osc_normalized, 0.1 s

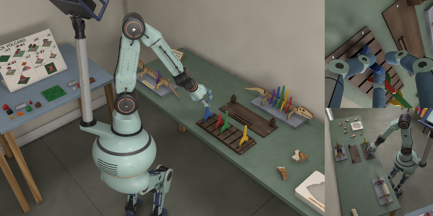R 233 -331 107, 41 -38 -83, 0 -91 41, 14, tips 0 -14 148, 16 9 147, -10 6 145. Base. Camera -1156 -811 1282, 68 37 -64, 44 -90 -5

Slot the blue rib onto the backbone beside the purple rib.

[0.000, 0.000, 0.000, 0.000, 0.000, 0.000, 1.00, 0.000, 0.014, -0.005, 0.000, 0.000, 0.000, 0.000, 0.000, 0.000, 0.000, 0.000, 0.000]
